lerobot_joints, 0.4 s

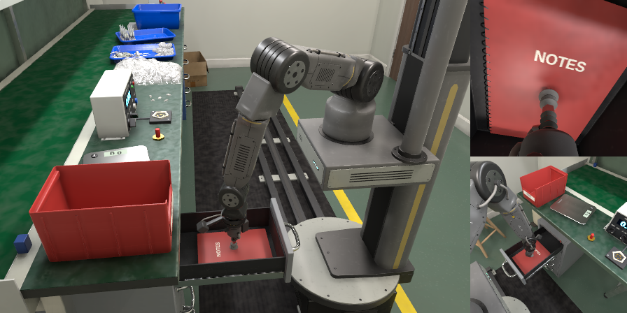R joints -36 66 -10 107 52 12 -48, 421 178 18, 0 1 -100, 47 -88 0, 0. Torso joints 358. Base. Camera 505 952 801, -10 -85 -52, -99 11 0
{"j1.pos": -35.8, "j2.pos": 65.9, "j3.pos": -10.2, "j4.pos": 106.8, "j5.pos": 52.3, "j6.pos": 12.0, "j7.pos": -48.3, "grip.pos": 0, "t1.pos": 357.5, "forward.pos": 0.0, "left.pos": 0.0, "turn_left.pos": 0.0}

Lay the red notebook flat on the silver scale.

{"j1.pos": -35.6, "j2.pos": 66.3, "j3.pos": -9.9, "j4.pos": 106.5, "j5.pos": 52.3, "j6.pos": 11.8, "j7.pos": -48.3, "grip.pos": 0, "t1.pos": 357.5, "forward.pos": 0.0, "left.pos": 0.2, "turn_left.pos": 0.0}
